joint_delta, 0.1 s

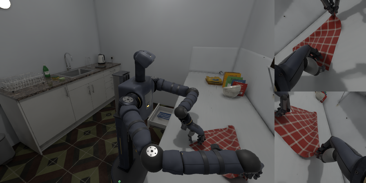R joints 79 45 -72 69 108 -61 -52, 665 -231 958, 17 7 -98, 39 91 13, 0, tips 15 38 125, 22 52 126, 1 52 127, -12 47 121, -28 48 110. L joints 84 2 -91 103 46 -103 106, 470 -85 915, 3 1 -100, -99 -16 -3, 26, tips 15 -26 124, 21 -67 126, 4 -68 125, -13 -68 122, -27 -69 110. Torso joints 644. Base. Camera 411 -760 1525, -41 81 -41, 89 45 -1

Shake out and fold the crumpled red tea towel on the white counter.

R500500500500500500500500t503532485i497482492m503489494r500500500l500500500 L491497493495490506503501t500501500i500500500m500499500r500500500l500500500 B500500500
